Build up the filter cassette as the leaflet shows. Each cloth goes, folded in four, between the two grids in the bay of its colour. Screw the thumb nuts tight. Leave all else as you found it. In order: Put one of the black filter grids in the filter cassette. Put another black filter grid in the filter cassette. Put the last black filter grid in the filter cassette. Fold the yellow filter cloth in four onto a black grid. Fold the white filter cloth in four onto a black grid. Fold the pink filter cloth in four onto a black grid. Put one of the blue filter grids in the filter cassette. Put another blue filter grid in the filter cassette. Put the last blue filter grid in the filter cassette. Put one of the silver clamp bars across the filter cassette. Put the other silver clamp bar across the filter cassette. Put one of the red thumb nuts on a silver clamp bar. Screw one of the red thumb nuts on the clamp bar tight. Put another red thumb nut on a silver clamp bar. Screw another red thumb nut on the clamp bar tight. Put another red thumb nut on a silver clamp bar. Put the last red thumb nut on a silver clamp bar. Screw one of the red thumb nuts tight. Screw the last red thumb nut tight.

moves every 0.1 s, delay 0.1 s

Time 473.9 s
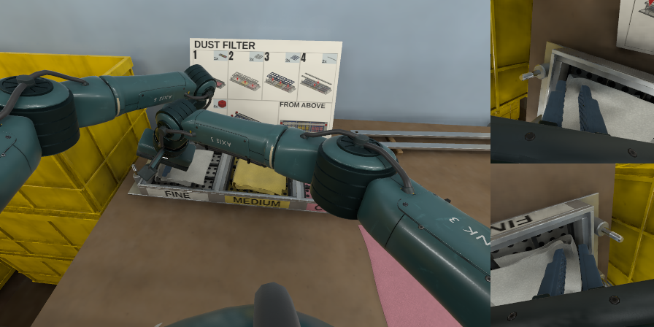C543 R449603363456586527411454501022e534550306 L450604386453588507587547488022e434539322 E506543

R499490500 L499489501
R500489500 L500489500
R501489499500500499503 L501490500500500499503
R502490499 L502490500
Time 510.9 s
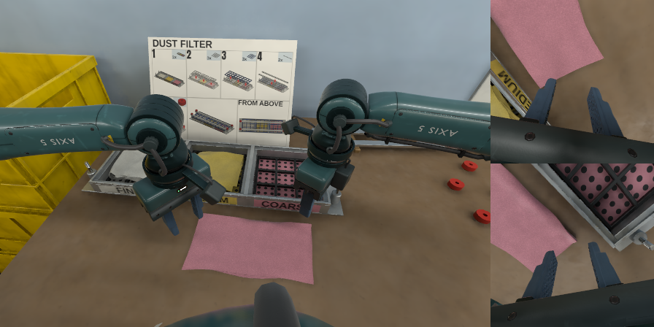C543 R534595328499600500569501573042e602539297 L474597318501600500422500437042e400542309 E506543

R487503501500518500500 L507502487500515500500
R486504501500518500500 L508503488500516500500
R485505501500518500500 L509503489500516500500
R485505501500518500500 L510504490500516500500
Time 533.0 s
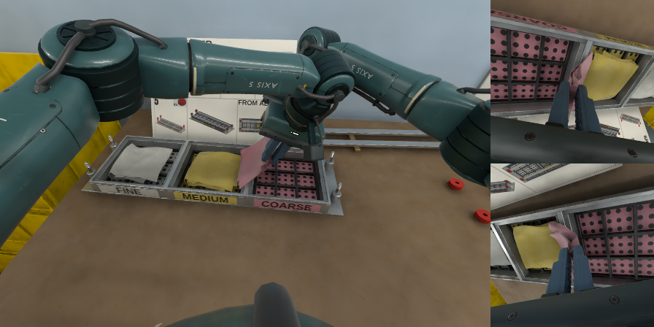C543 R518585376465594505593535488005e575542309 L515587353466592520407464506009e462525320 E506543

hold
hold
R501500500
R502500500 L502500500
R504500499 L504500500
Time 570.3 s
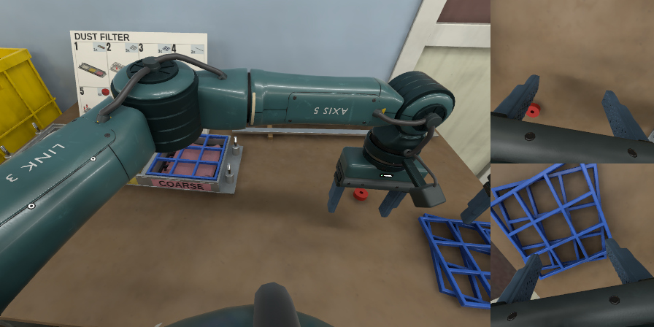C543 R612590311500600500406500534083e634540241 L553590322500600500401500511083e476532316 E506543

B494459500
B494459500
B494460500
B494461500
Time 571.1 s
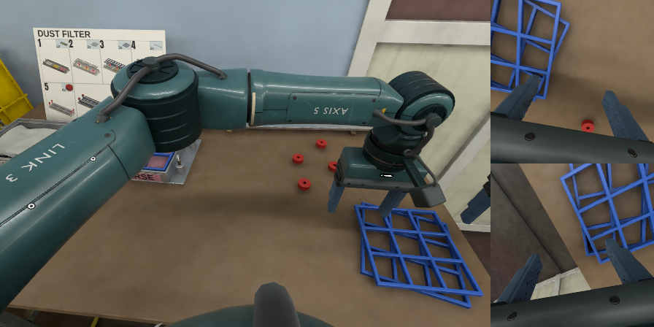C543 R612590311500600500406500534083e636540241 L553590322500600500401500511083e478532315 E506543

B495468500
B495470500
B496472500
B496473500
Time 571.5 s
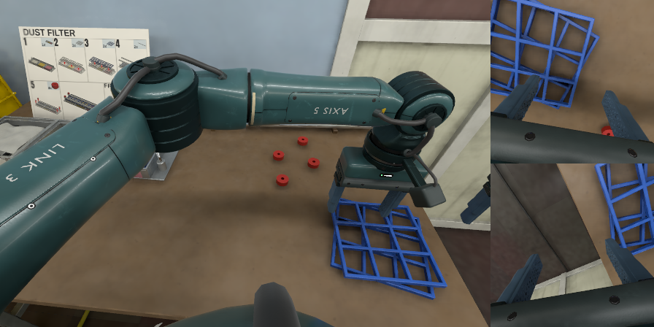C543 R612590311500600500406500534083e634540241 L553590322500600500401500511083e477532316 E506543

B497476500
B497478500
B497481500
B497483500
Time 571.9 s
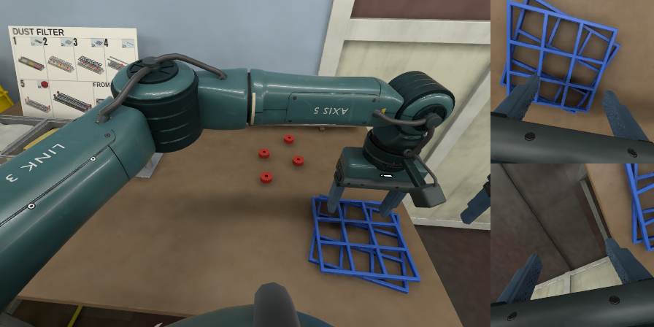C543 R612590311500600500406500534083e636540241 L553590322500600500401500511083e478532315 E506543

B498486500
B499489500
B499492500
B499494500
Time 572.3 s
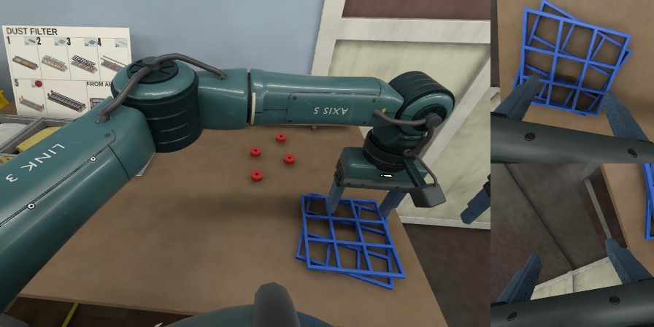C543 R612590311500600500406500534083e635540241 L553590322500600500401500511083e478532315 E506543

hold
hold
hold
L500505501
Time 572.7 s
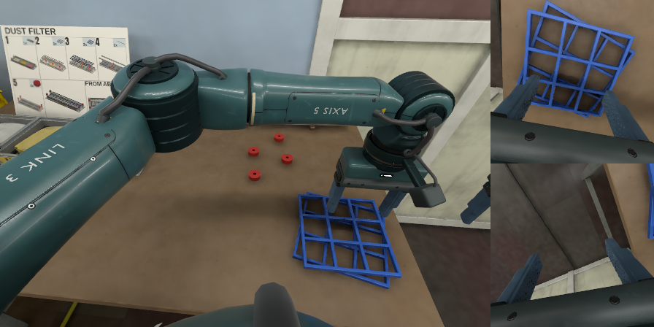C543 R612590311500600500406500534083e636540241 L553590322500600500401500511083e479532315 E506543

L501511503
L501520505
L500526505
L500530503
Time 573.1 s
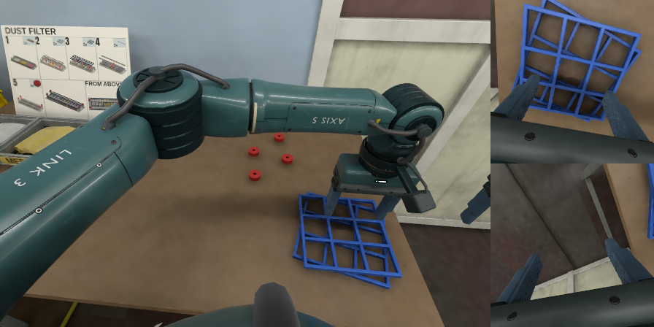C543 R612590311500600500406500534083e636540241 L553598323500600500401500511083e479536315 E506543

L500529501
L500523500
L500515501
L500507500
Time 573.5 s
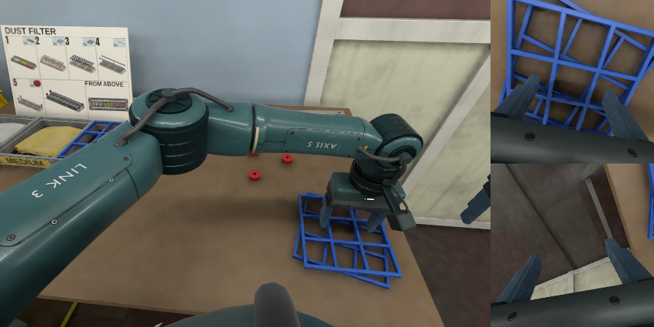C543 R612590311500600500406500534083e636540241 L553607324500600500401500511083e480541315 E506543

L500502500
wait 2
L500501500
L500504500
L500506500
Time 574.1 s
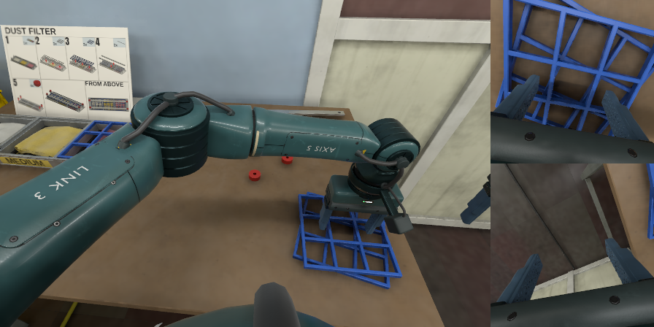C543 R612590311500600500406500534083e636540241 L553608324500600501401500511083e480542315 E506543

L500506500
L500505500
L500503500
hold
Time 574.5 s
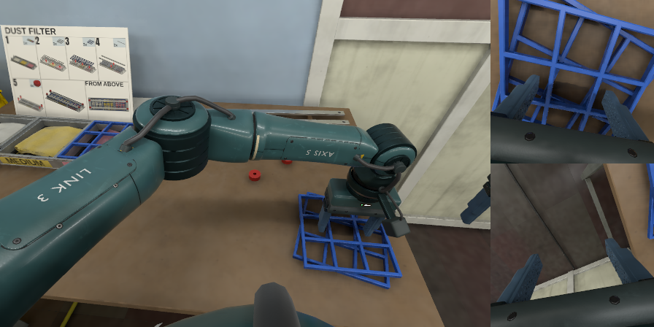C543 R612590311500600500406500534083e636540241 L553611324500600501401500511083e480543314 E506543

hold
L500500500499500500467
hold
hold
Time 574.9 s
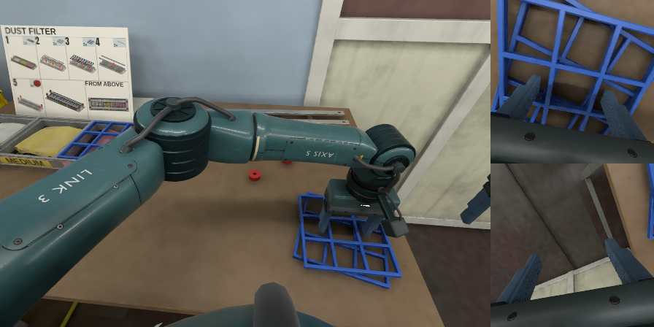C543 R612590311500600500406500534083e636540241 L553611324500600500401500511070e480543314 E506543

hold
hold
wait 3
R498500501 L500496500
R496500502 L500491500
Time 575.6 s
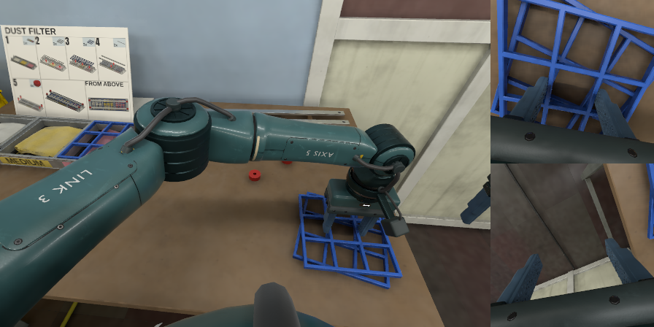C543 R612590311500600500406500534083e636540241 L553611324500600500401500511062e480543314 E506543

R492500503 L500483500
R488500504 L497476501
R484500504 L486469506
R481500504 L474468511
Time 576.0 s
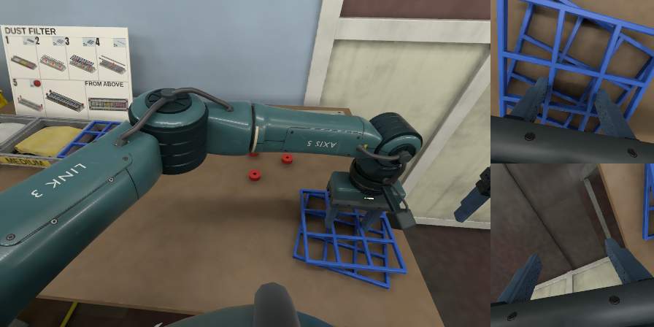C543 R608590313500600500406500533083e635540244 L552603324500600500401500511062e477538316 E506543

R478500504 L465473515
R477500504 L461481516500501500500
R477501504 L459488517
R477501504 L459491517
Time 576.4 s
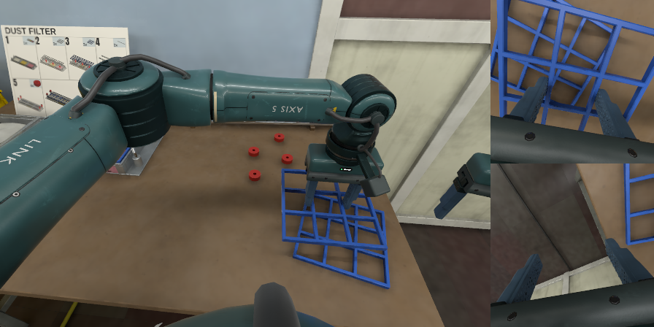C543 R599590315500600500406500534083e634541250 L538593330501600500401500511062e461533321 E506543

R477501504 L457494518
R477501503 L456495519
R477502503 L455495519
R477502503 L455495519
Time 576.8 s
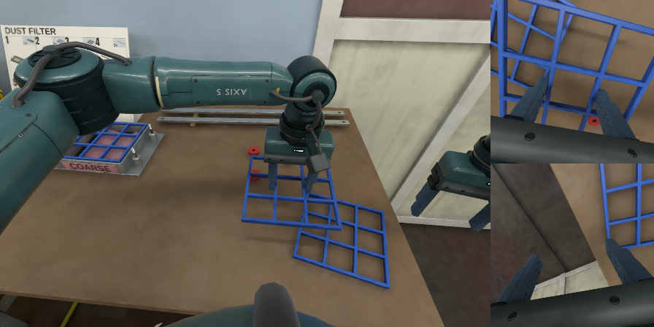C543 R590590316500600500406500533083e632543257 L520590338500600500401500511062e444532323 E506543

R477502503 L455497520
R477502503 L455498520
R478502503 L455498520
R478502503 L456499520500501500500
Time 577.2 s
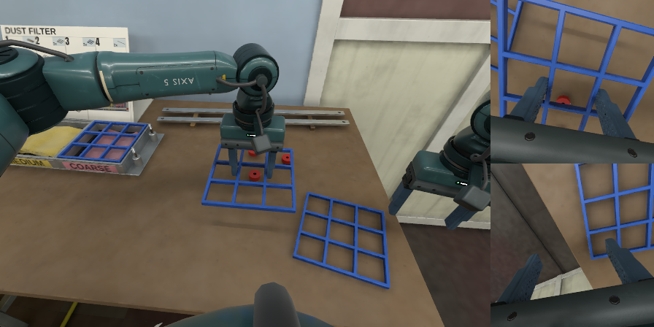C543 R580591318500600500406500534083e630544264 L500589346500600500401500511062e428532321 E506543

R478503503e492499517 L457499520
R477503503 L457500521e473499491
R478503503 L457500522e476497491
R478504503 L458500521
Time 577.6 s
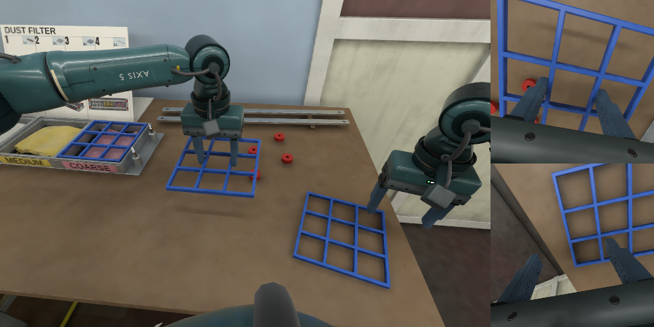C543 R571592319500600500406500534083e626544271 L482589355500600500401501512062e416531317 E506543

R478506503 L458500521
R478507503 L458500522
R479507503 L459500522
R480507503 L461500521
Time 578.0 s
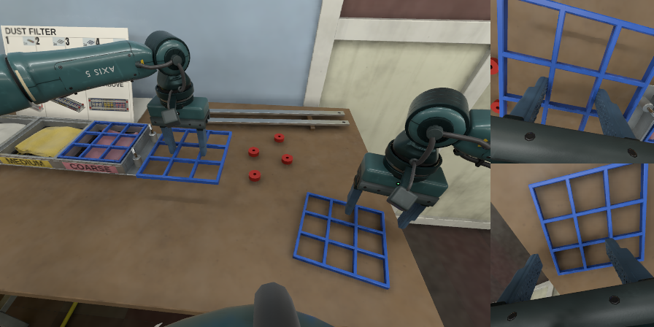C543 R562595321500600500406501534083e621546278 L464589364500600499401501512062e408533314 E506543

R482506503 L466499518
R486505502 L473499515
R491504501 L482499510
R494503501 L489500506
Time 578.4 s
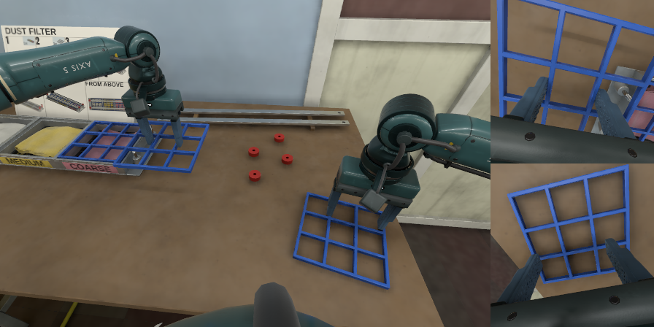C543 R555598322500600500406501534083e618548283 L451589371500600499401500512062e405533312 E506543

L495500503
hold
hold
hold
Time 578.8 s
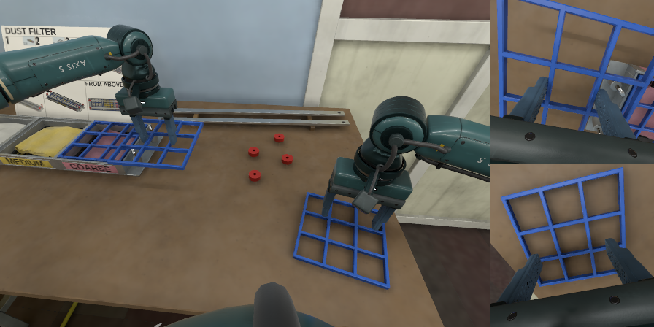C543 R554598322500600500406500534083e617548283 L449589373500600500401500512062e405533312 E506543

hold
R501511501500501500500
R501523502
R501530501500501500500
R500527501
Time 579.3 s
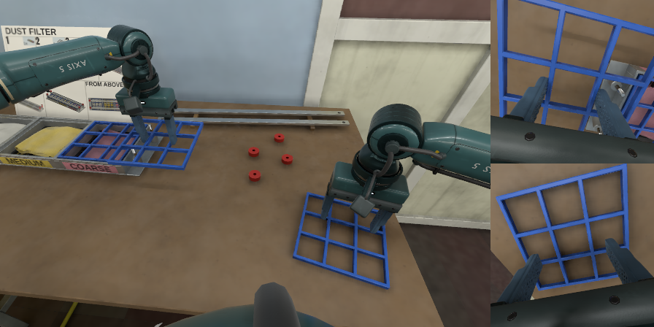C543 R554604323500600500406500535083e617552283 L449589373500600500401500512062e405533312 E506543

R500517500
R500506500
hold
hold
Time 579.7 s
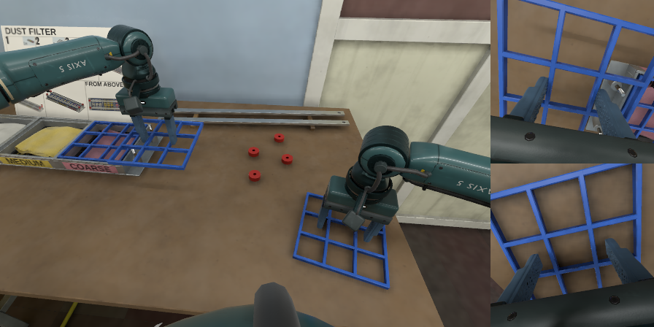C543 R554610323500600500406500535083e617553282 L449589373500600500401500512062e405533312 E506543

R500501500
R500504500
R500506500
R500506500
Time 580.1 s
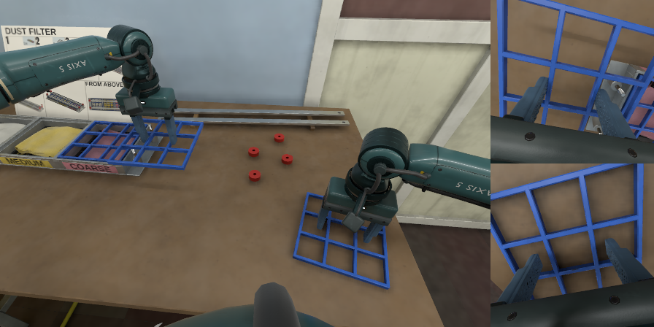C543 R554612323500600500406500535083e617554282 L449589373500600500401500512062e405533312 E506543

R500504500
hold
hold
hold
R500500500500500500467
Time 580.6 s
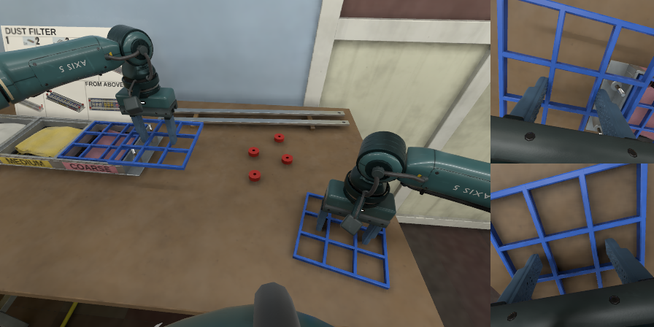C543 R554613323500600500406500535083e617555282 L449589373500600500401500512062e405533312 E506543

hold
hold
hold
hold
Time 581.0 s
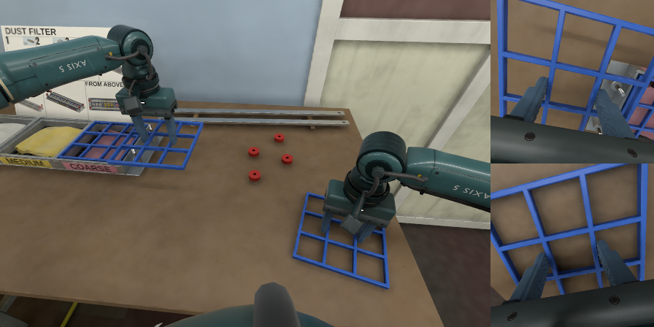C543 R554613323500600500406500535062e617555282 L449589373500600500401500512062e405533312 E506543

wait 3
R500496500
R500491500
R500483500
R499476502
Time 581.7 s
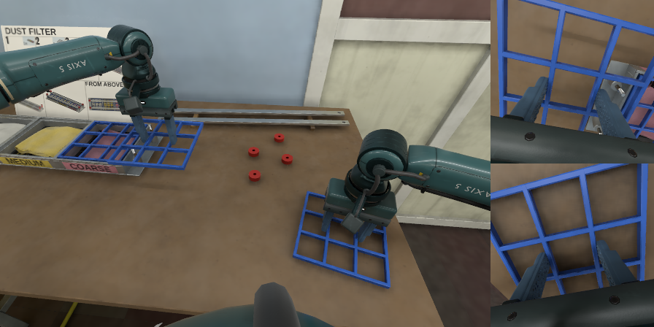C543 R554610323500600500406500535062e617553282 L449589373500600500401500512062e405533312 E506543

R495469510
R489465518
R483470523500498500500
R479479525500496500500
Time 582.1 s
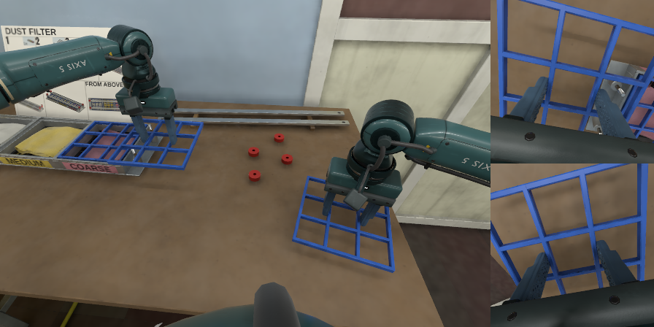C543 R551597328500600500406500535062e612548288 L449589373500600500401500512062e405533312 E506543

R475485528500494500500
R471488529500493500500
R467491530501492500500
R464492530501492500500
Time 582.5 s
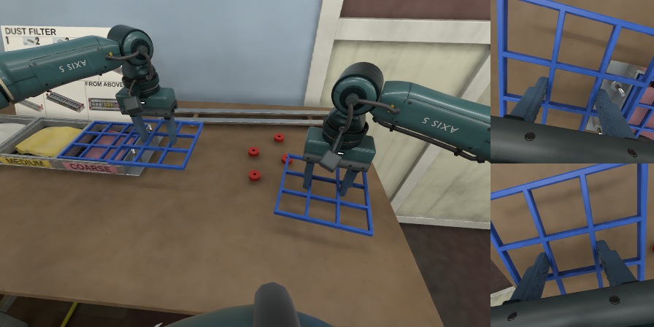C543 R540591339500600499403500526062e599545299 L449589373500600500401500512062e405533312 E506543

R462494530501492500500
R461496529501492500500
R462498528501494501500
R462499526501496501500
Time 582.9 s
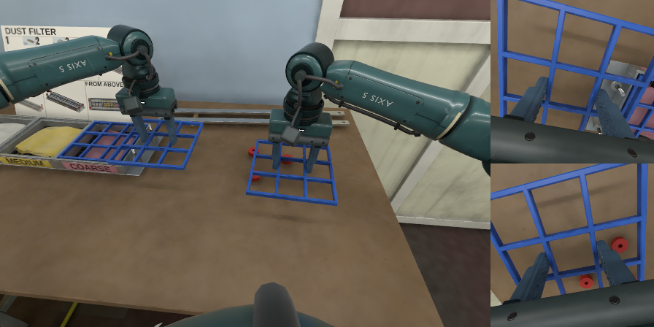C543 R524589352500600500401500515062e580543307 L449589373500600500401500512062e405533312 E506543

R463500523501498500500
R463500521
R468500518
R474500514
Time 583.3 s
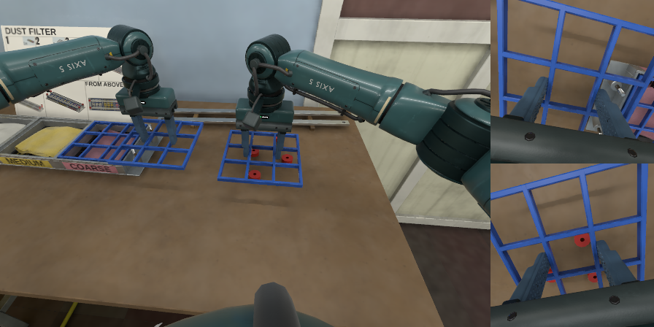C543 R509589362500600500401500512062e561541311 L449589373500600500401500512062e405533312 E506543

R483500509
R489500505
R495500503
hold
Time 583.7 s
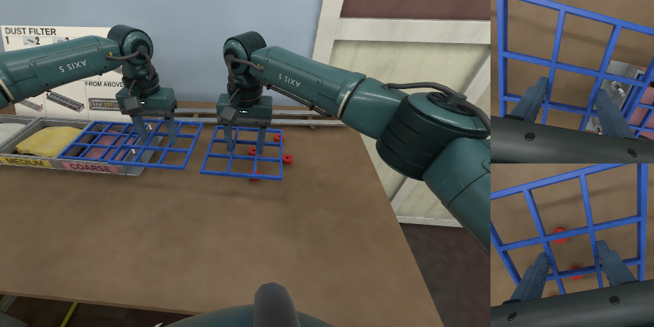C543 R502589365500600500401500512062e553540311 L449589373500600500401500512062e405533312 E506543

hold
hold
hold
B500502500
B501504500
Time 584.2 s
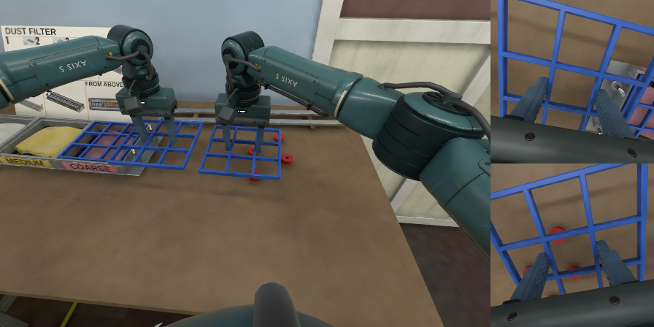C543 R502589365500600500401500512062e553540311 L449589373500600500401500512062e405533312 E506543

B501507500
B501510500
B501512500
B502514500
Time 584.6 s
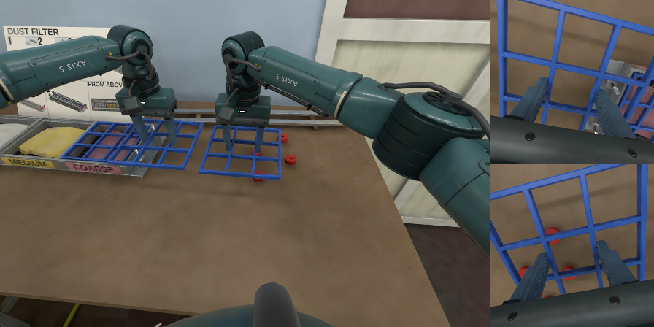C543 R502589365500600500401500512062e553540311 L449589373500600500401500512062e405533312 E506543

B502516500
B502519500
B503521500
B503523500
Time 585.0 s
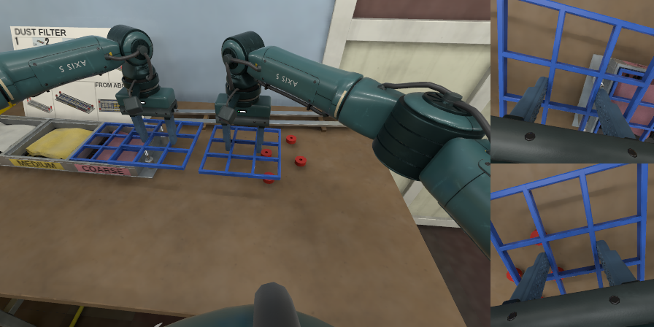C543 R502589365500600500401500512062e554540310 L449589373500600500401500512062e406533312 E506543

B503525500
B503527500
B504529501
B504531501
